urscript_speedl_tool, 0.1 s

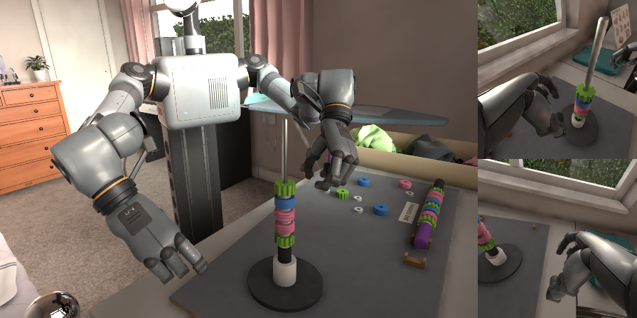R -102 317 404, 28 91 32, 60 9 -80, 30, tips 17 14 108, 27 78 109, 6 44 74, -13 40 67. L 136 263 554, -47 88 -7, -32 -9 94, 18, tips 18 -22 107, 26 -69 109, 6 -44 74, -13 -40 66. Base. Camera 489, -2 34 94, 100 5 0

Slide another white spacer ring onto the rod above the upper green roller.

speedl(in_tool([0.000, 0.000, 0.000, 0.00, 0.00, 0.00]), a=5) # right
rq_move(176) # right
set_thumb([0.000, 0.000, 0.000]) # right
set_index([0.000, 0.000, 0.000]) # right
set_middle([0.000, 0.000, 0.000]) # right
set_ring([0.000, 0.000, 0.000]) # right
speedl(in_tool([-0.201, 0.129, 0.006, -0.06, -0.05, 0.10]), a=5) # left
rq_move(216) # left
set_thumb([0.000, 0.000, 0.000]) # left
set_index([0.000, 0.000, 0.000]) # left
set_middle([0.000, 0.000, 0.000]) # left
set_ring([0.000, 0.000, 0.000]) # left
set_base([0.000, 0.000, 0.00])
